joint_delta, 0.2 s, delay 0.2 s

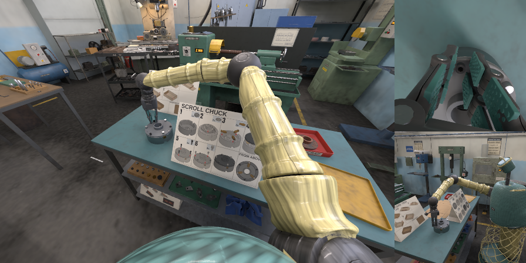R joints 112 19 62 79 -64 -75 -121, 863 -10 85, 1 2 -100, -13 -99 -2, 19. Torso joints 557. Base. Head -20 40. Camera 130 -30 556, 72 -27 -64, -35 -94 0

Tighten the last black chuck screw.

R488505521500483487295488 B500500500
